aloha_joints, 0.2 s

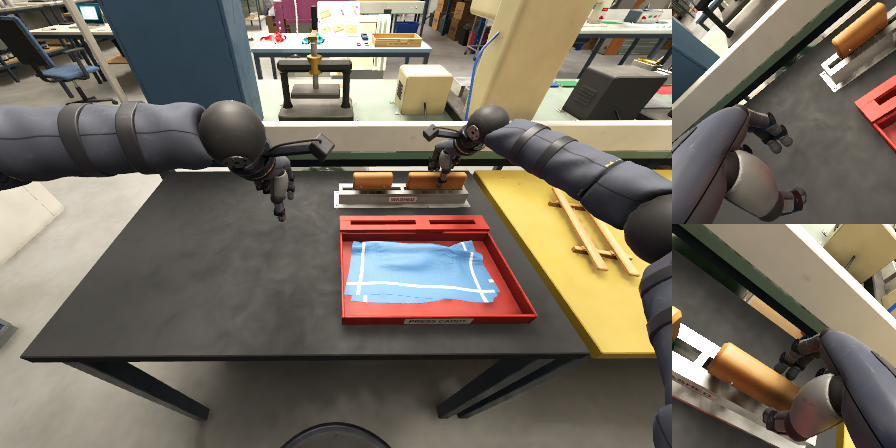R joints 88 38 -87 64 -110 58 -149, 733 -283 83, 0 1 -100, 100 0 0, 39, tips 15 20 125, 24 73 126, 6 75 125, -10 40 66, -21 39 60. L joints 110 39 -99 117 69 -79 81, 520 104 164, 0 0 -100, -100 0 0, 48, tips 15 -16 124, 24 -78 125, 6 -78 125, -10 -40 66, -21 -39 59. Torso joints 582. Base. Head 0 45. Camera 132 0 496, 71 0 -71, 0 -100 0
[1.922, 0.676, -1.722, 2.042, 1.206, -1.385, 1.422, 0.50, 0.015, -0.016, 0.124, 0.024, -0.078, 0.125, 0.006, -0.078, 0.125, -0.010, -0.040, 0.066, -0.021, -0.039, 0.059, 1.537, 0.670, -1.520, 1.116, -1.913, 1.012, -2.606, 0.41, 0.015, 0.020, 0.125, 0.024, 0.073, 0.126, 0.006, 0.075, 0.125, -0.010, 0.040, 0.066, -0.021, 0.039, 0.060, 0.582, 0.000, 0.000, 0.000, 0.001, 0.784]

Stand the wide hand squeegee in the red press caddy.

[1.922, 0.677, -1.722, 2.042, 1.206, -1.386, 1.423, 0.50, 0.015, -0.016, 0.124, 0.024, -0.078, 0.125, 0.006, -0.078, 0.125, -0.010, -0.040, 0.066, -0.021, -0.039, 0.059, 1.527, 0.672, -1.523, 1.120, -1.920, 1.000, -2.600, 0.32, 0.015, 0.024, 0.125, 0.024, 0.067, 0.126, 0.006, 0.070, 0.125, -0.010, 0.041, 0.065, -0.021, 0.040, 0.060, 0.582, 0.000, 0.000, 0.000, 0.002, 0.786]
